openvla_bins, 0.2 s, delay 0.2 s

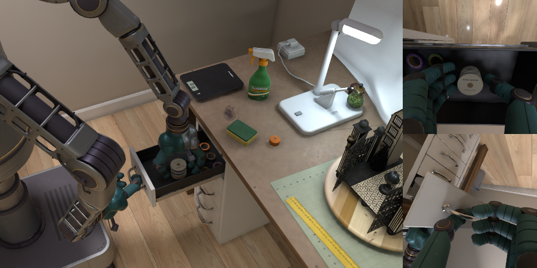R -263 175 1675, 43 -35 83, -88 7 48, 0, tips 0 0 232, 37 18 174, 0 18 173, -37 18 174. L -91 135 1732, -2 69 72, -89 32 -33, 81, tips 0 56 232, 37 -54 234, 0 -54 235, -37 -54 235. Camera 1378, 3 -69 -72

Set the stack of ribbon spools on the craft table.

128 128 128 128 128 128 0 128 128 128 128 128 128 128 128 128 128 128 128 128 130 131 128 128 128 104 128 128 128 128 128 128 128 128 128 128 128 128
